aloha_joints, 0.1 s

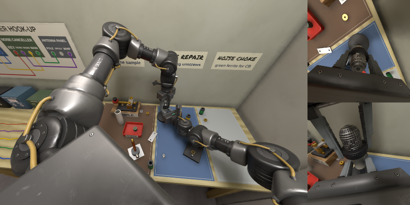R joints 70 -13 -118 67 16 -19 -94, 542 308 83, 42 87 -26, 90 -43 0, 33. L joints 111 35 -125 99 -65 13 -130, 541 307 127, 0 0 -100, 98 -19 0, 54. Torso joints 738. Base. Head 39 44. Camera 113 52 618, 56 46 -69, 63 -77 0
[1.930, 0.615, -2.189, 1.727, -1.128, 0.227, -2.264, 0.49, 1.228, -0.226, -2.055, 1.166, 0.272, -0.336, -1.643, 0.30, 0.738, 0.000, 0.000, 0.000, 0.687, 0.765]

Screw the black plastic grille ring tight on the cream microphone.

[1.927, 0.614, -2.196, 1.733, -1.119, 0.222, -2.322, 0.40, 1.232, -0.227, -2.059, 1.148, 0.268, -0.289, -1.640, 0.00, 0.738, 0.000, 0.000, 0.000, 0.686, 0.765]
